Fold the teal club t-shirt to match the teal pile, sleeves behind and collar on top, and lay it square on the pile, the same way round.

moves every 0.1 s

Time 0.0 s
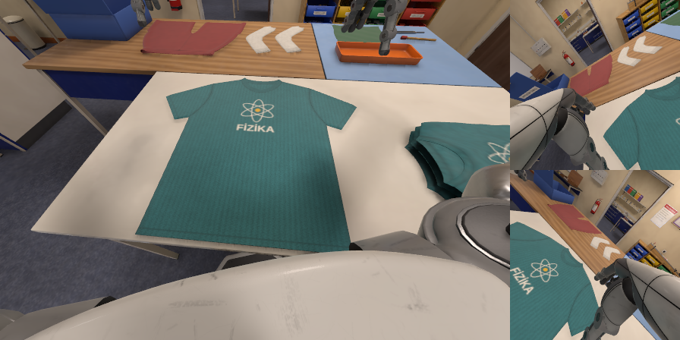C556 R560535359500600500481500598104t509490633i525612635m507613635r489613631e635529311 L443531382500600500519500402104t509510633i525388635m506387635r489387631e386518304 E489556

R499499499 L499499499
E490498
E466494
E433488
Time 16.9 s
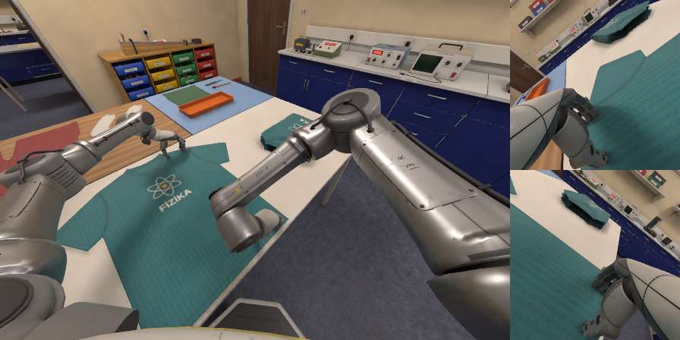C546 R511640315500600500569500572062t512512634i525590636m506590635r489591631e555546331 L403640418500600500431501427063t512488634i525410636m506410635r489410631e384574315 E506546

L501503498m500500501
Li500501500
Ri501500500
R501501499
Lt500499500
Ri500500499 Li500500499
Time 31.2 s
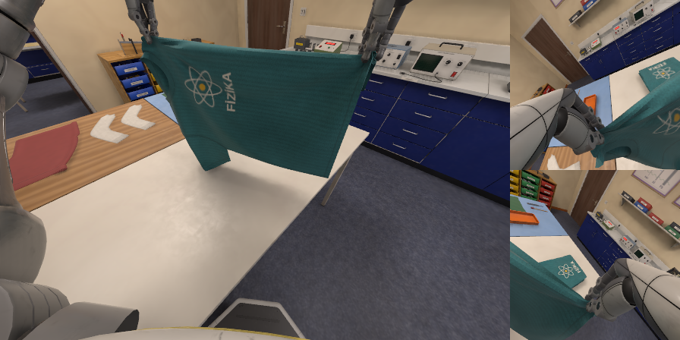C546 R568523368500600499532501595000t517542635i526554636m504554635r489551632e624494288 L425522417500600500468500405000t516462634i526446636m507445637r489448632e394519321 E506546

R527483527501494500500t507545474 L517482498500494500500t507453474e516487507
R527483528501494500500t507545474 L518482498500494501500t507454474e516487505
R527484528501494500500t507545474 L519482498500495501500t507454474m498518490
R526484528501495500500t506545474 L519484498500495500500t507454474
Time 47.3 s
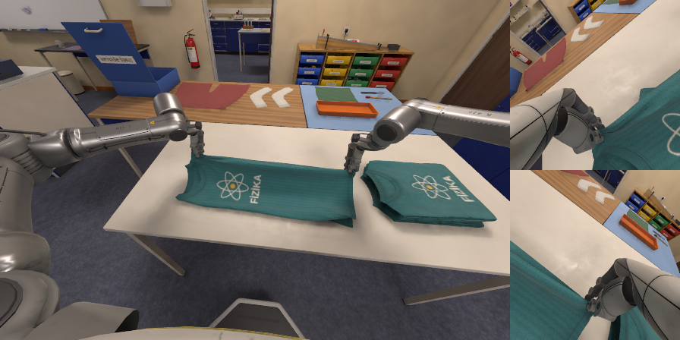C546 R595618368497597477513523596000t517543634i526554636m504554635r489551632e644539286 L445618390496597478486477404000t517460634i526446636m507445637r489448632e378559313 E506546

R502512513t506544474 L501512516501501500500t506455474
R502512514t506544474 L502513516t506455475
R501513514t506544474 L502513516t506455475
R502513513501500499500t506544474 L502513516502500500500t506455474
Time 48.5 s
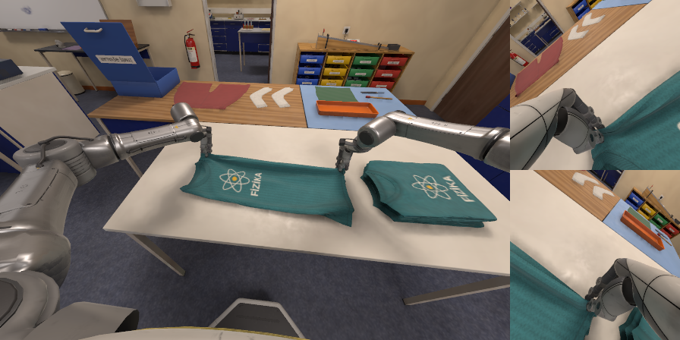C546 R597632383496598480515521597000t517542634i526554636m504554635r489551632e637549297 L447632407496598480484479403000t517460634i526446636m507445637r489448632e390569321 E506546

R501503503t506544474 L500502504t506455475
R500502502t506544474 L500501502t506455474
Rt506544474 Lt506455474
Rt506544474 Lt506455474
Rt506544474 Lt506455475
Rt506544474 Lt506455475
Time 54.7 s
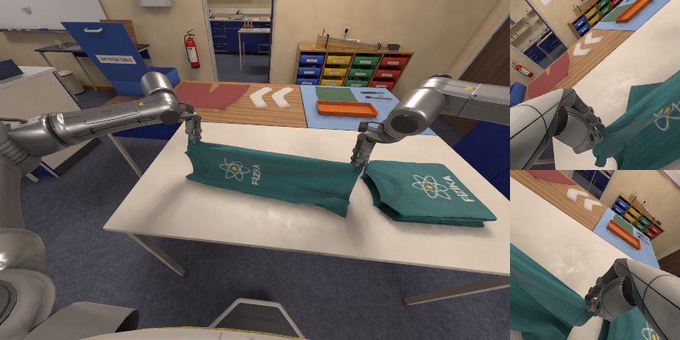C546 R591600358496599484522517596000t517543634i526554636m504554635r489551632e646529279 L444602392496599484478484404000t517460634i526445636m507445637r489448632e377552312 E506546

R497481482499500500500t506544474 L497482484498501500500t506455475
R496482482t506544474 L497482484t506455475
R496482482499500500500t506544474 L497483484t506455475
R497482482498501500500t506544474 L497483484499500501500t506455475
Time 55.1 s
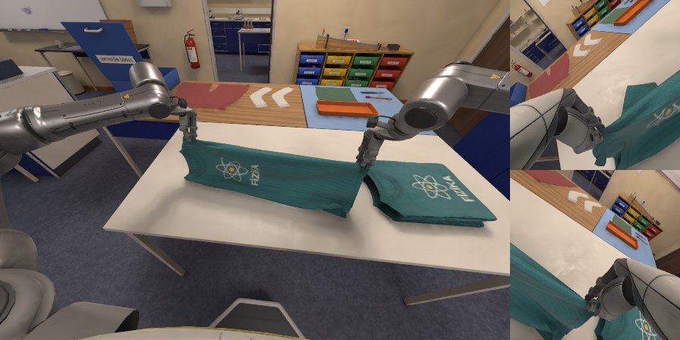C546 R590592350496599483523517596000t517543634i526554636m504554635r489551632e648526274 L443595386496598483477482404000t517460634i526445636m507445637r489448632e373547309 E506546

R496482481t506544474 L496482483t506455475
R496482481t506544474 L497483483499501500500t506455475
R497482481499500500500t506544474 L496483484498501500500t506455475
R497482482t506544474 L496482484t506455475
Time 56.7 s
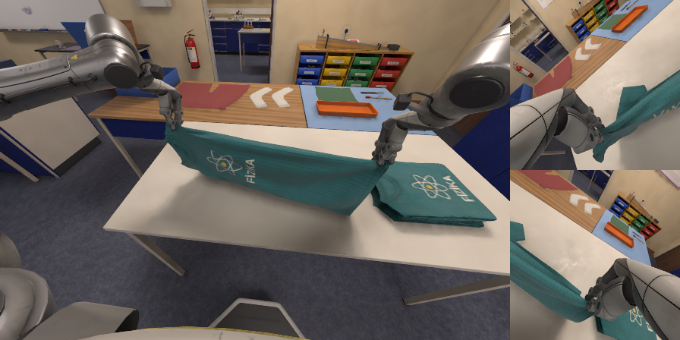C546 R587576336495598481524519595000t517543634i526554636m504554635r489551632e650519264 L440573373495598481476480405000t517460634i526445636m507445637r489448632e369535301 E506546

Rt506544474 Lt506455474
Rt506544474 Lt506455474
Rt506544474 Lt506455475
Rt506544474 Lt506455475
Rt506544474 Lt506455475
Rt506544474 Lt506455474
Rt506544474 Lt506455474
Rt506544474 Lt506455475
Rt506544474 L500499500t506455475
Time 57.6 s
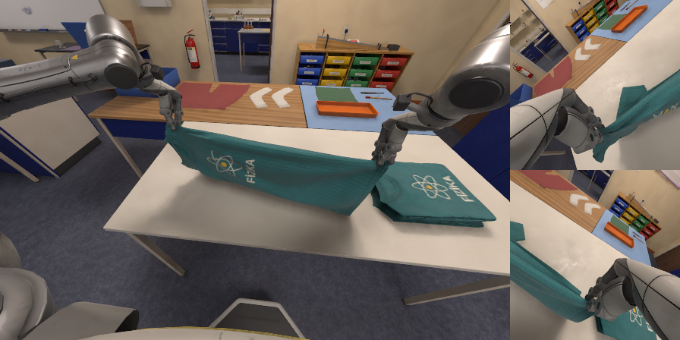C546 R587576336495598481524519595000t517543634i526554636m504554635r489551632e650519264 L440573373495598481476480405000t517460634i526445636m507445637r489448632e369534301 E506546

R501499501500501500500t506544474 L500500502t506455475
R501500503t506544474 L501500504t506455474
R502500504500501500500t506544474 L502501507t506455474
R503501506t506544474 L503501510t506455475
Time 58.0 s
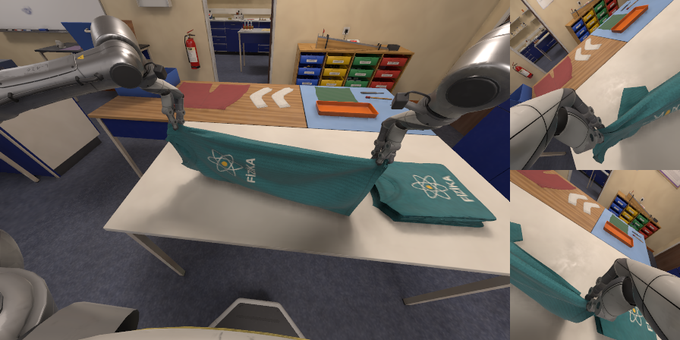C546 R588577337495598481525520595000t517543634i526554636m504554635r489551632e650519265 L441574376495598481476480405000t517460634i526445636m507445637r489448632e370535303 E506546

R503501508500501500500t506544474 L503501512t506455475
R503501509t506544474e497499507 L504502514501501500500t506455475
R503501510501501500500t506544474 L504502516501502500500t506455474
R504500511t506544474 L505503518t506455474
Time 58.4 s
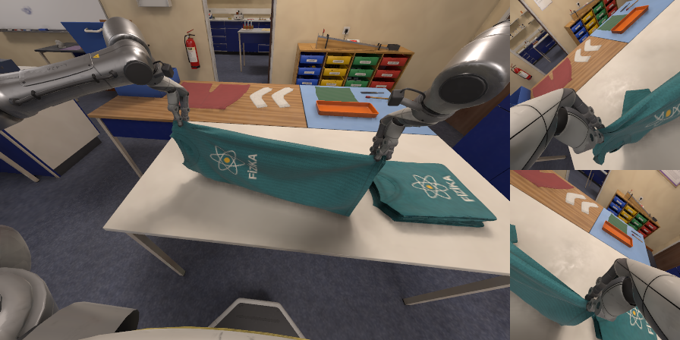C546 R589577342495598482526519595000t517543634i526554636m504554635r489551632e649519267 L442575382495598481474481405000t517460634i526445636m507445637r489448632e373537307 E506546

R504502512501501499500t506544474 L505503518501501500500t506455475
R504504513501501499500t506544474 L505505518502501500500t506455475
R504508513502501500500t506544474 L504509516t506455475
R504512513t506544474 L504513514502500499500t506455475
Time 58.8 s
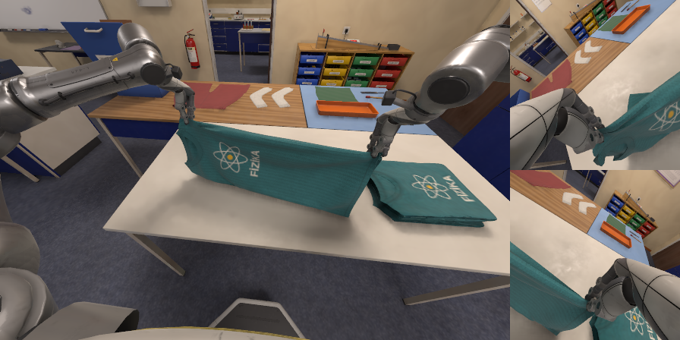C546 R591580348495598483528518594000t517543634i526554636m504554635r489551632e648520270 L445578390495598483473482405000t517460634i526445636m507445637r489448632e377540312 E506546

R504514513502500500500t506544474 L504514513502500499500t506455475
R505514513502500499500t506544474 L504514514t506455475
R504513513t506544474 L504514514502500500500t506455475
R504514513t506544474 L504514514t506455475
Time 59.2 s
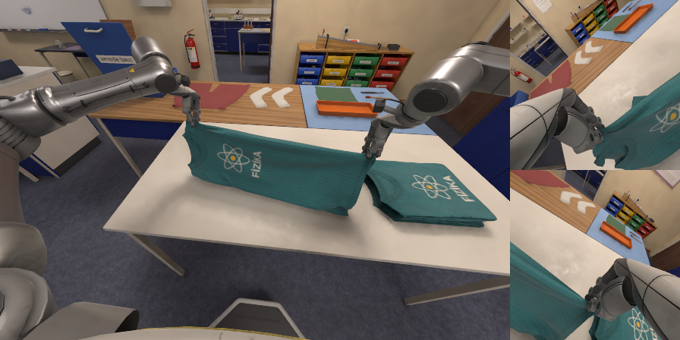C546 R592586354496599484528516595000t517543634i526554636m504554635r489551632e647523273 L446584396495599484473484405000t517460634i526445636m507445637r489448632e380544316 E506546

R504514514502500500500t506544474 L504514513502500499500t506455475i491527486
R504514514t506544474 L504514513t506455475
R505513513502500499500t506544474 L503514513502500500500t506455474
R504513513502500499500t506544474 L503514514t507454474i491527485
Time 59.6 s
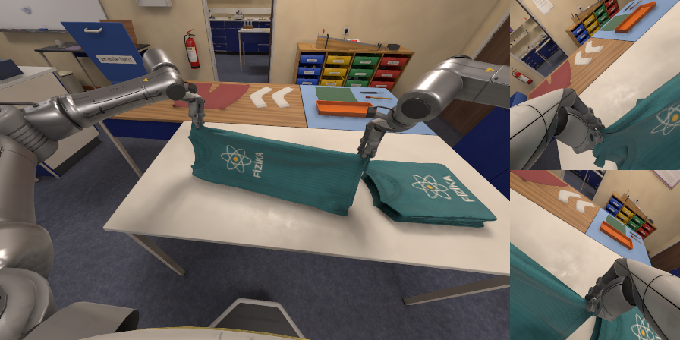C546 R594593361496599486528514595000t517543634i526554636m504554635r489551632e646526277 L448591403496599486473486405000t517460634i526446636m507445637r489448632e383548319 E506546

R504513513t506544474 L504513514502500500500t507454474
R504513514502500500500t506544474 L504513514502501499500t507454474e510507508
R504513514t506544474 L504514513t507454474
R504513513502500499500t506544474 L504514513502500500500t507454474
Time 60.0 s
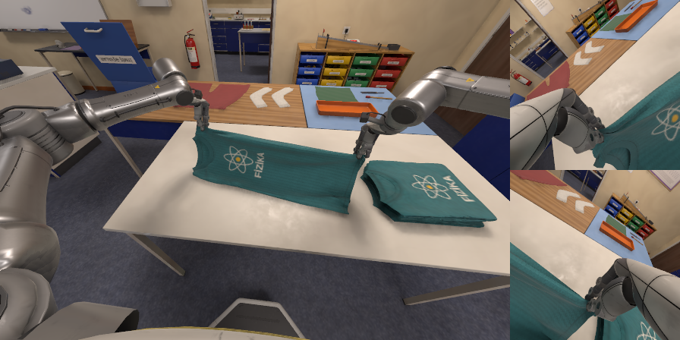C546 R596598367496599488528513595000t517543634i526554636m504554635r489551632e645530281 L450597409497599488472487405000t517460634i526446636m507445637r489448632e387552322 E506546

R505514513502500499500t506544474 L504513514t507454474
R504514514t506544474 L504514514502500499500t507454474
R505514513502500500500t506544474e494507512 L503514514502500499500t507454474
R504514513502500499500t506544474 L503515513502500500500t507454474
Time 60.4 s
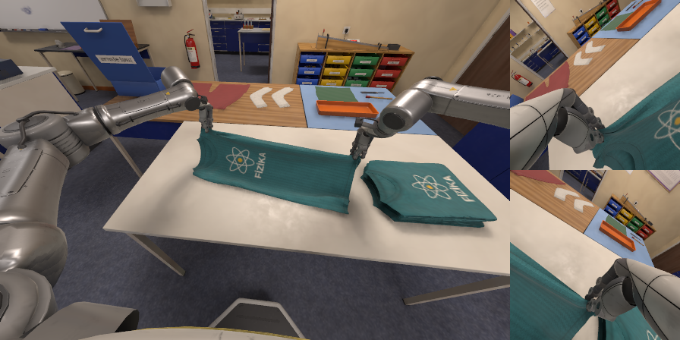C546 R598606374497599490528511595000t517543634i526554636m504554635r489551632e644533285 L452604416497599490472490404000t517460634i526446636m507445637r489448632e392556325 E506546

R504513513502500499500t506544474 L503514513502500500500t507454474
R504514512502500499500t506544474 L503515512502500500500t507454474
R504514512502500500500t506544474 L504514513502500499500t507454474
R504514513502500500500t506544474 L504514513502500499500t507454474
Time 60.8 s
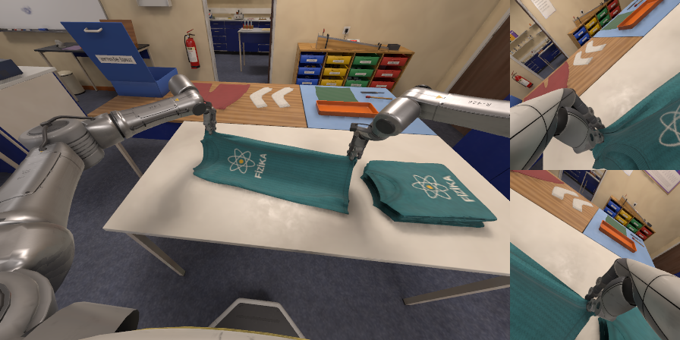C546 R600612380497600492528509596000t517543634i526554636m504554635r489551632e642536288 L454611422498600492472491404000t517460634i526445636m507445637r489448632e396560327 E506546

R503514513502500499500t506544474 L504514513502500500500t507454474
R503514512502500499500t506544474 L503515512503500500500t507454474
R504514512503501500500t506544474 L503515512t507454474
R504514512t506544474 L503515512502500499500t507454474
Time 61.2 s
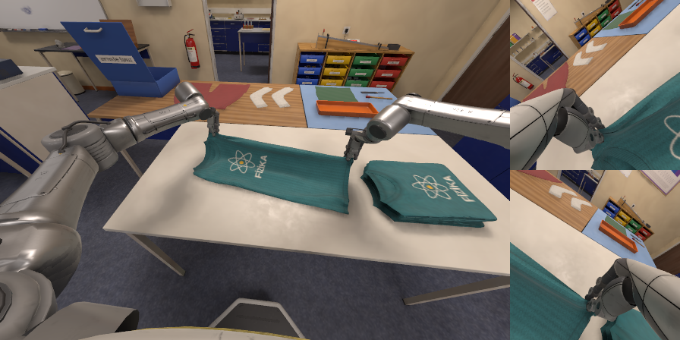C546 R601618385498600494528506596000t517543634i526554636m504554635r489551632e640541292 L455617427498600494472494404000t517460634i526445636m507445637r489448632e402564330 E506546

R504514513502500499500t506544474 L504515513502500499500t507454474
R504514513t506544474 L503515513502500500500t507454474
R504514513502500499500t506544474 L503515513502500500500t507454474
R503514512t506544474 L504514513t507454474
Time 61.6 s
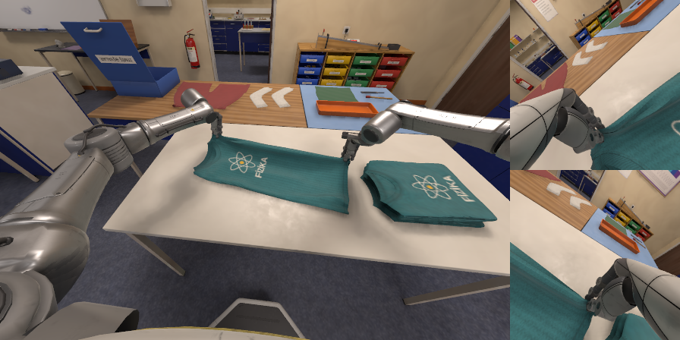C546 R603625392499600496528504596000t517543634i526554636m504554635r489551632e637545296 L457625434499600496472496404000t517460634i526445636m507445637r489448632e408568332 E506546

R504514512502500499500t506544474 L503514512502500500500t507454474
R503513512503500499500t506544474 L503513511503500500500t507454474
R503511510t506544474 L502512510t507454474
R502510508t506544474 L502510509502500499500t507454474
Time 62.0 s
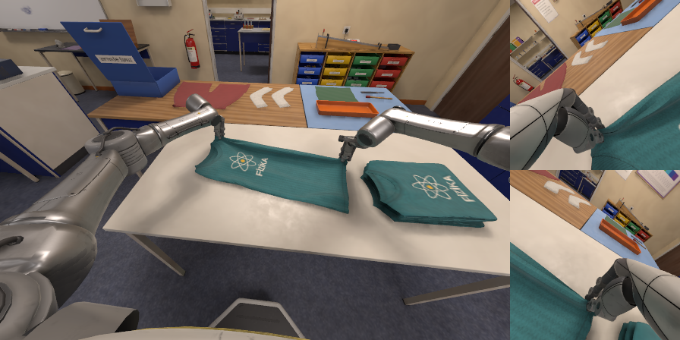C546 R604631397500600498528502596000t517543634i526554636m504554635r489551632e635549299 L458630440499600498472498404000t517460634i526445636m507445637r489448632e416571334 E506546

R503508507501500500500t506544474 L502508507t507454474
R502506506502500500500t506544474 L502506505t507454474
R501504504t506544474 L501504504t507455474
R500502502t506544474 L500502502502500500500t507455474
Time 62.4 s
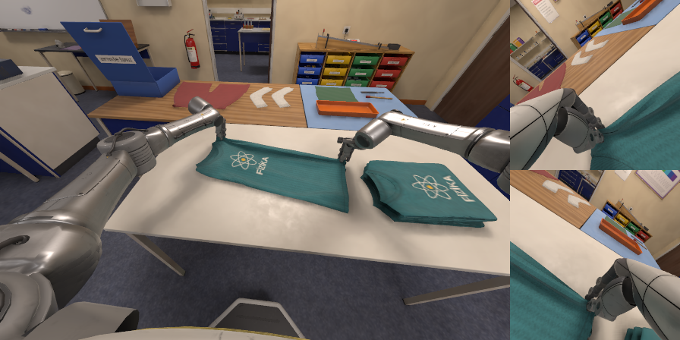C546 R605634400499600499528501596000t517543634i526554636m504554635r489551632e633552300 L459633443500600499472499404000t517460634i526445636m507445637r489448632e421573336 E506546

R500500500t506544474 Lt507454474
Rt506544474 Lt507454474
Rt506544474 L499499498t507454474
Rt506544474 Lt507455474
Rt506544474 Lt507455474
Rt506544474 Lt507454474
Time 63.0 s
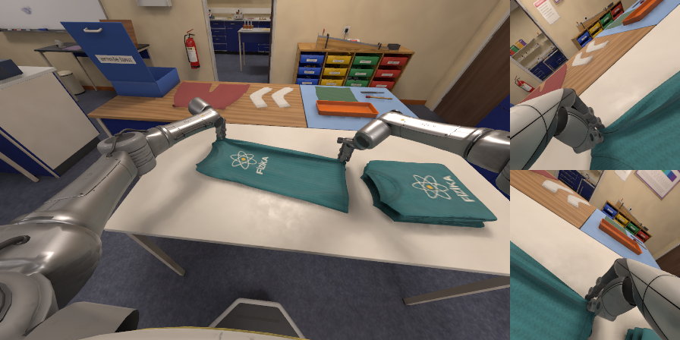C546 R605634400499600500528500596000t517543634i526554636m504554635r489551632e633552301 L459634443500600500472500404000t517460634i526445636m507445637r489448632e421573335 E506546

Rt506544474 Lt507454474
R499500499t506544474 L500500499t507454474
R499501501500500499500t506544474 L501501500t507455474
R499502502t506544474 L502503500t507455474
R499503503t506544474 L502504501t507454474
